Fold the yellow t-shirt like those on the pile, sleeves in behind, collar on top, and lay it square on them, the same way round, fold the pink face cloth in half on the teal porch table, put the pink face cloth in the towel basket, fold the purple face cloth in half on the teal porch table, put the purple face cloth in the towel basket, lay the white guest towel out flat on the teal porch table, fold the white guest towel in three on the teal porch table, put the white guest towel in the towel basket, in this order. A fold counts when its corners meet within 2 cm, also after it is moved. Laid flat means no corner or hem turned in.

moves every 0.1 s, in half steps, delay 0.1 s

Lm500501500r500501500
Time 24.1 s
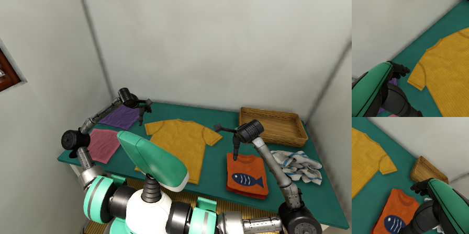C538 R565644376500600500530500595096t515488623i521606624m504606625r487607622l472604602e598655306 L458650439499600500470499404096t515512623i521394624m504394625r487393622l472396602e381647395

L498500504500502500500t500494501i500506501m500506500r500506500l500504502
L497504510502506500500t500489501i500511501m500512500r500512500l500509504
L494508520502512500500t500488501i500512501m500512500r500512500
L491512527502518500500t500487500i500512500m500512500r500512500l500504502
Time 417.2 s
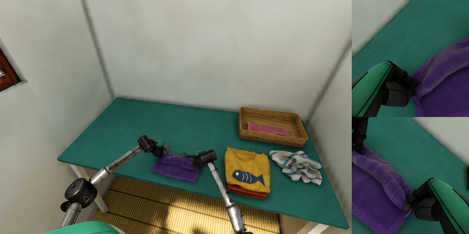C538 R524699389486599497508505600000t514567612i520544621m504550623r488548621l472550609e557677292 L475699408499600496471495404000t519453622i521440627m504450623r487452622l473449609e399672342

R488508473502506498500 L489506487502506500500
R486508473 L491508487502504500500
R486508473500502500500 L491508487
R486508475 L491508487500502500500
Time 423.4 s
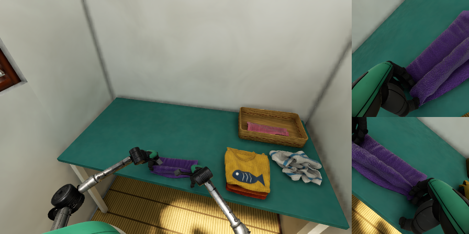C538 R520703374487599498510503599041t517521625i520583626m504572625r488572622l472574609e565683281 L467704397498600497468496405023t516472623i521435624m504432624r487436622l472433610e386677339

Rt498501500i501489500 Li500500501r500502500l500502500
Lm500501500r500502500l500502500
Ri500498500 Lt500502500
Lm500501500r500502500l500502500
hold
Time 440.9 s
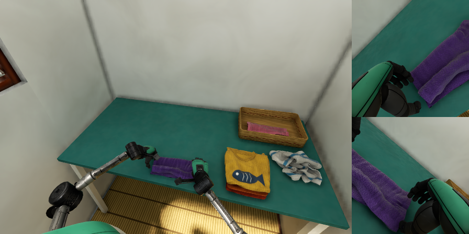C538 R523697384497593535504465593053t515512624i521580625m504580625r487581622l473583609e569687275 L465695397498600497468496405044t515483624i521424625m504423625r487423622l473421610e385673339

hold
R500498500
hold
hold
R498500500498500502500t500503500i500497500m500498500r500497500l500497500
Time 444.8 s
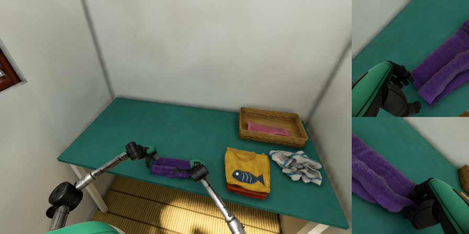C538 R521705387495599510510491599009t517541620i520563624m504566624r488565622l472567609e561684286 L465695397498600497468496405044t515483624i521424625m504423625r487423622l473421610e385673339

R500502504t498494503i500500501m500499501r500497500l500497500
Rt499495502i500501501r500498500l500498500
Rt499496502i500502501r500498500l500498500
Rm500500501r500498500l500498500
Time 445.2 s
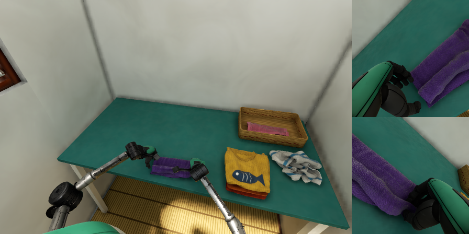C538 R521705387495599510510491599015t516533624i520563625m504564624r488561622l472563609e561684286 L465695397498600497468496405044t515483624i521424625m504423625r487423622l473421610e385673339

Rt499498501r500498500l500498500
Rr500498500l500498500
R500500500t500498501r500499500l500499500
R500500502t500497501r500502500l500502500
R502500502t500499500i501502501r500502500l500502500
R502500502t500506498i500499500m500499500r500499500l500499500
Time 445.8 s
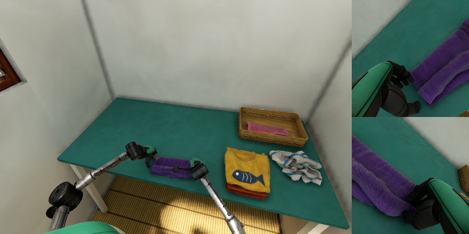C538 R521705388495599509510491599017t515532624i521564625m504564625r487561622l472563609e561683286 L465695397498600497468496405044t515483624i521424625m504423625r487423622l473421610e385673339

R502498502496500500500t501514496i500495499m500498500
R500496504488502501500t502521493i500490497m500496499l500499500
R499496506486502501500t502520492i500489496m500495498
Rt502517493m500495498r500499500l500499500
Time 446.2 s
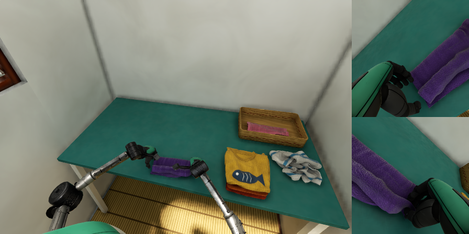C538 R521705388495600503511498599005t516542622i521561624m504562624r488559622l472562609e558682289 L465695397498600497468496405044t515483624i521424625m504423625r487423622l473421610e385673339

R500498502i499490497
hold
Rt502517493m500495499r500499500l500499500
Ri500489497
Rm500494498r500499500l500499500
Rt502518492i500488496r500499500l500498500
Ri499488496m500494498r500498500
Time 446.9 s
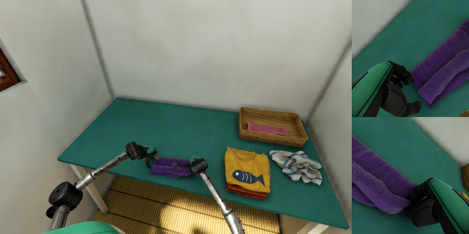C538 R521704389495600502510498599004t516542622i521561625m504561625r488556622l472558609e558681290 L465695397498600497468496405044t515483624i521424625m504423625r487423622l473421610e385673339

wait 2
Rm501494498
hold
Ri499487496
hold
Rt502519492
R500496500502500500500m500493497l500499500
R500492500504500498500t502520491r500499500
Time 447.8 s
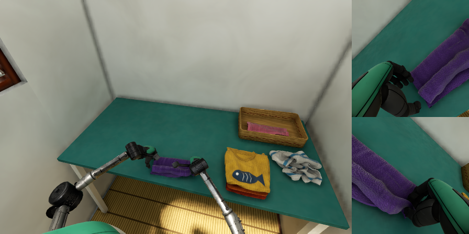C538 R521704389495600503510498599004t516542623i520560625m504560625r488556622l472558609e558681290 L465695397498600497468496405044t515483624i521424625m504423625r487423622l473421610e385673339

R500490500506500499500i500487495m500493498
R500486502506500499500
R500482502508500499500
R500480502510498499500l500499500
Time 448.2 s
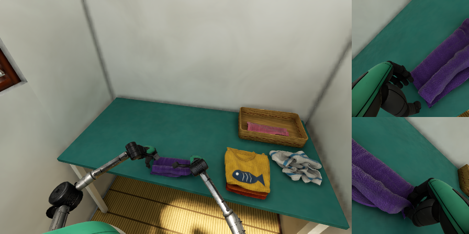C538 R521701389496600508510493599003t516542623i521560625m504560625r488555622l472557609e559681289 L465695397498600497468496405044t515483624i521424625m504423625r487423622l473421610e385673339

R500484502510498499500t502520491i499486495
R502486502508500501500
R500490500
R500492500502500500500
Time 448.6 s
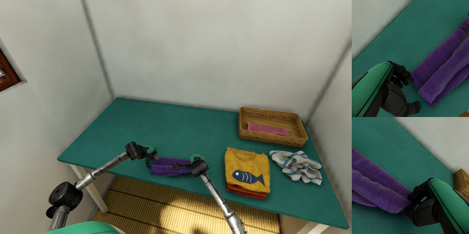C538 R521699390496599513510487599003t516542623i520560625m504560625r488555622l472556609e560681288 L465695397498600497468496405044t515483624i521424625m504423625r487423622l473421610e385673339

R500494500502500498500
hold
R500500500
hold
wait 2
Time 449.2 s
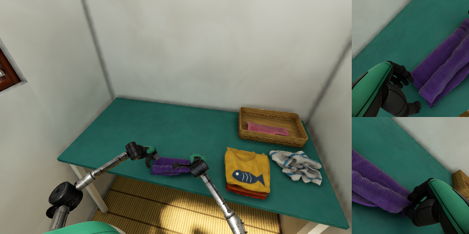C538 R522698390497599514510486599003t516542623i521561625m504560625r488555622l472556609e560681288 L465695397498600497468496405044t515483624i521424625m504423625r487423622l473421610e385673339

Rt501515493i500489496m500494497r500501500l500501500
Rt500503499i500495499m500498499r500504500l500505500
Rt499492502i501500500m500501500r500507500l500507500
Rt499490502i500501500m500502500l500506500
Rt499490501
hold
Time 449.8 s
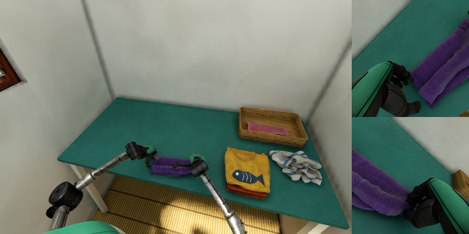C538 R522698390497599514510486599015t515531624i521561625m504562625r488562622l472564609e560681288 L465695397498600497468496405044t515483624i521424625m504423625r487423622l473421610e385673339

Rt500499500
hold
hold
Rt500501500
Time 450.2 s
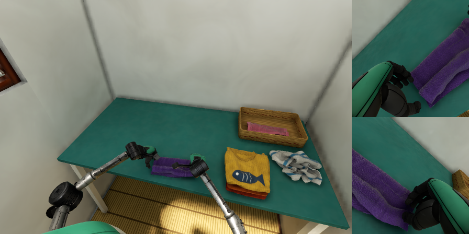C538 R522698390497599514510486599016t515531625i521562625m504562625r488562622l472564609e560681288 L465695397498600497468496405044t515483624i521424625m504423625r487423622l473421610e385673339

hold
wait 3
R498498496t500497500i500503500m500503500r500503500l501504500
R499498494t500492500i500509500m500509500r500509500l501509500
R499500490498502502500t500486500i500514500m500514500r500514500l500512500
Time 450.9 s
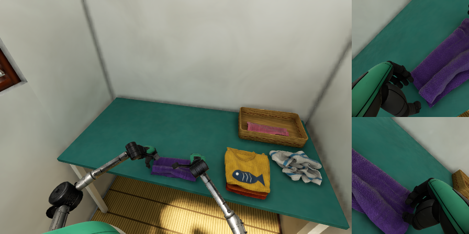C538 R521698389497599514510486599022t515529625i521565625m504565625r488565622l473568609e560681288 L465695397498600497468496405044t515483624i521424625m504423625r487423622l473421610e385673339

R499500486496502502500t500486500i500514500m500514500r500514500l500514500
R497498484496500500500
R498498482494500499500
R498500480494502501500
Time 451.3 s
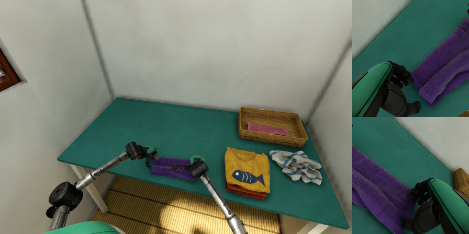C538 R521698386496599511511490599049t515515625i521579626m504579625r487579622l473581609e561681287 L465695397498600497468496405044t515483624i521424625m504423625r487423622l473421610e385673339

R498500480494502501500r500501500
R498500480
R498498482496502500500
R498498482494502499500
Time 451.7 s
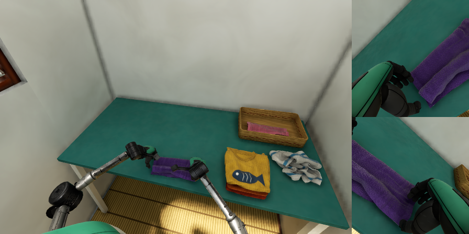C538 R521698382496600508512492599050t515515625i521579625m504579625r487580622l473582609e562682285 L465695397498600497468496405044t515483624i521424625m504423625r487423622l473421610e385673339

R498500480494502499500
R498500480494500501500
R498500480494500501500
R498498482494502501500
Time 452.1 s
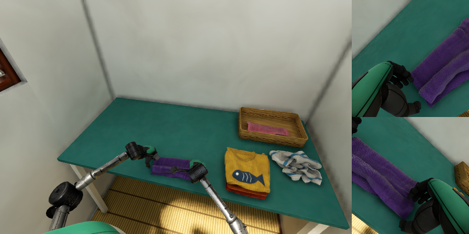C538 R520698378496600504513497599050t515515625i521579625m504579625r487580622l473582609e563681285 L465695397498600497468496405044t515483624i521424625m504423625r487423622l473421610e385673339

R496498482492502501500
R498498482492502499500
R498500482492502499500e504492498
R498500480492502501500
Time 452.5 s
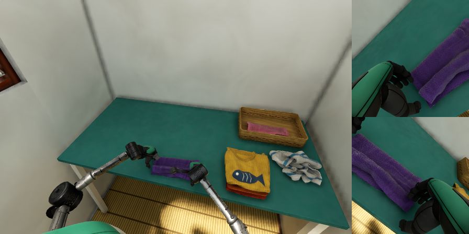C538 R520698374496600499514502599050t515515625i521579625m504579625r487580622l473582609e564681284 L465695397498600497468496405044t515483624i521424625m504423625r487423622l473421610e385673339

R498498482490502501500
R499502486488504501500
R499506492488504501500
R498514496492502501500
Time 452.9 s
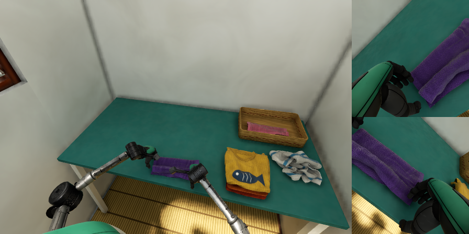C538 R519699370494599491517510598050t515515625i521579625m504579625r487580622l473582609e563680285 L465695397498600497468496405044t515483624i521424625m504423625r487423622l473421610e385673339

R500518500
R502518504
R503514506
R503508512
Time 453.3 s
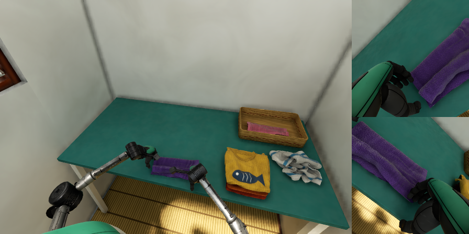C538 R520702371494599488517512598050t515515625i521579625m504579625r487580622l473582609e563681285 L465695397498600497468496405044t515483624i521424625m504423625r487423622l473421610e385673339

R503502516
R503498516
R503498514
R503498510
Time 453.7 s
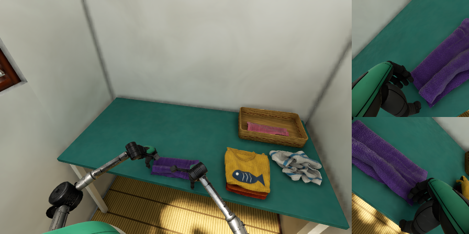C538 R520703374494599488517512598050t515515625i521579625m504579625r487580622l473582609e561681287 L465695397498600497468496405044t515483624i521424625m504423625r487423622l473421610e385673339

R501498506
R500498504
hold
hold
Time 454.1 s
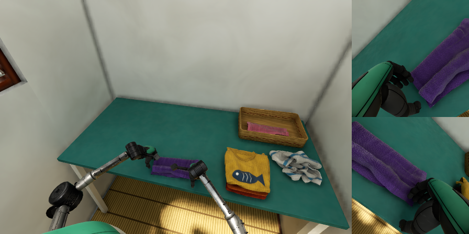C538 R520703375494599488517512598050t515515625i521579625m504579625r487580622l473582609e561681287 L465695397498600497468496405044t515483624i521424625m504423625r487423622l473421610e385673339

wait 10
R502498504
R503498508
R503498512
R503498512
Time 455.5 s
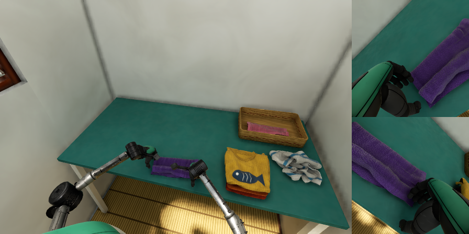C538 R521703376494599488517512598050t515515625i521579625m504579625r487580622l473582609e560680288 L465695397498600497468496405044t515483624i521424625m504423625r487423622l473421610e385673339

R503498512
R503498510
R501498506
hold
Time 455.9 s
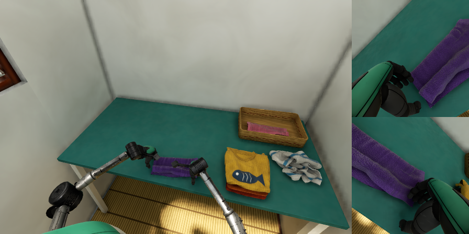C538 R521703379494599488517512598050t515515625i521579625m504579625r487580622l473582609e559680289 L465695397498600497468496405044t515483624i521424625m504423625r487423622l473421610e385673339

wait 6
R500496500
R500492500
R498488500
R500486500502500500500
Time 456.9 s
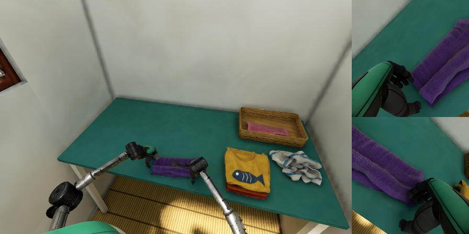C538 R522702379494599489517512598050t515515625i521579625m504579625r487580622l473582609e559679290 L465695397498600497468496405044t515483624i521424625m504423625r487423622l473421610e385673339

R501490506506496499500
R503496512510494499500
R503500516510494499500
R502498518508494499500
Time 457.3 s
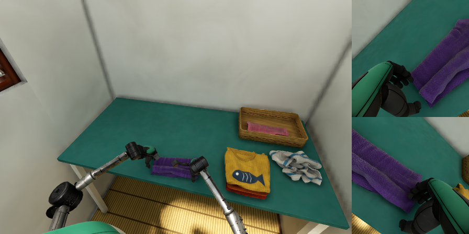C538 R522700381495600493514507599050t515515625i521579625m504579625r487580622l473582609e559679289 L465695397498600497468496405044t515483624i521424625m504423625r487423622l473421610e385673339

R502498520508496499500
R502498520508498499500
R503500516506498499500
R503500512504498498500
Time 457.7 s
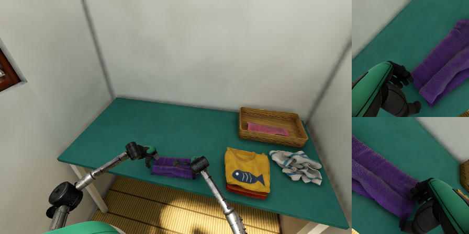C538 R522700386496600499512502599050t515515625i521579625m504579625r487580622l473582609e558680290 L465695397498600497468496405044t515483624i521424625m504423625r487423622l473421610e385673339

R503498510
R501498508502498500500
hold
hold
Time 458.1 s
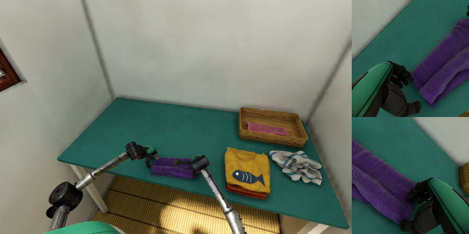C538 R523700388497600500510500599050t515515625i521579625m504579625r487580622l473582609e558679291 L465695397498600497468496405044t515483624i521424625m504423625r487423622l473421610e385673339

hold
R500500502t500503500i500499500m500499500r500498500l500498500
R502502504500498500500t501509499i500496500m501498500
R501504506500496500500t500503500i500498500m500499500
R503506506500496500500t500499500m500499500
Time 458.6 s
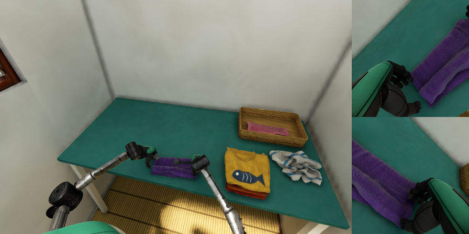C538 R523701389496600500508500600042t515520624i521576626m504578625r487578622l473580609e557680291 L465695397498600497468496405044t515483624i521424625m504423625r487423622l473421610e385673339

R503508506500494500500i500501500
R503510506502494500500e502498498
R502512504502496500500
R500510502500498500500t500499500
